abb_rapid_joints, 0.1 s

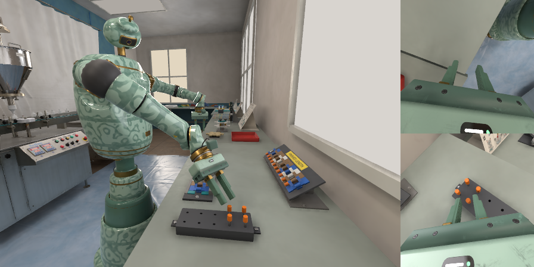R joints 89 52 -123 91 49 -69 -48, 559 -437 78, 55 -44 -71, -64 -77 -1, 26. L joints 68 71 -80 117 105 -97 -1, 377 339 119, -1 0 -100, -98 -21 0, 42. Torso joints 405. Base. Camera 555 -914 365, -14 97 -21, 99 14 -2
T_ROB_R: MoveAbsJ [88.9,52.4,-123.0,91.0,49.4,-68.5,-47.8], vmax, fine, tool0;
T_ROB_R: g_MoveTo 26.5;
T_ROB_L: MoveAbsJ [67.6,70.8,-80.3,117.5,104.6,-96.9,-1.4], vmax, fine, tool0;
T_ROB_L: g_MoveTo 41.5;
Set_torso [404.7];
Set_base [0.0,0.0,0.0];

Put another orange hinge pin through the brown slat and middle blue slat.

T_ROB_R: MoveAbsJ [87.2,51.5,-122.9,89.1,48.0,-67.2,-47.2], vmax, fine, tool0;
Set_base [0.0,0.1,0.0];
